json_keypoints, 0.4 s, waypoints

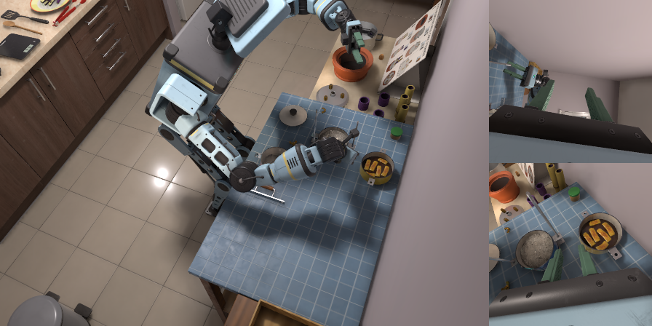R 658 -87 137, 25 64 -72, 94 -35 1, 30. L 591 164 379, 49 -87 9, -9 5 99, 60. Base. Camera 764 -1016 1376, -30 49 -82, 91 41 -9
{"right": {"points": [628.7, -164.6, 224.2, 635.1, -78.7, 137.1, 681.8, -96.2, 137.5]}, "left": {"points": [532.7, 267.7, 368.2, 587.8, 165.5, 418.4, 594.8, 161.5, 339.0]}, "base": [0.0, 0.0, 0.000]}

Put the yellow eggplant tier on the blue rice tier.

{"right": {"points": [670.6, -122.4, 183.3, 676.1, -36.4, 96.2, 723.0, -53.4, 96.6]}, "left": {"points": [494.7, 280.3, 342.1, 527.1, 158.1, 340.2, 557.3, 193.2, 275.2]}, "base": [0.1, 0.0, 0.000]}
